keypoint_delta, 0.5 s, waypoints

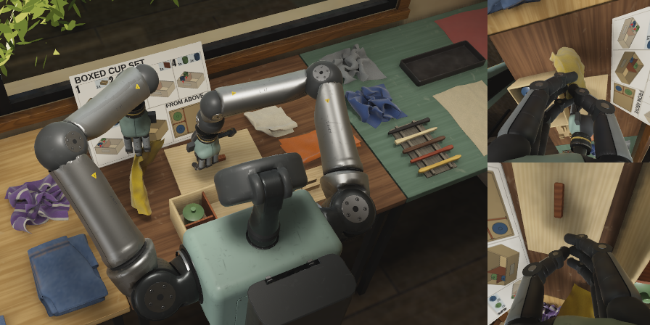R -49 1458 1166, -11 98 18, 51 21 -83, 0, tips 0 -7 145, 23 2 146, 0 7 148, -23 2 146. L -211 1282 1061, 0 100 1, -15 -1 99, 0, tips 0 8 145, 23 4 144, 0 -9 149, -23 4 145. Base. Camera 1554, 4 78 62, 100 -5 0

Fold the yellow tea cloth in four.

R500500500t500503499i500500500m500497499r500500500 L501500504503499504497499495t500490495i500500501m500511496r500500500 B500500500
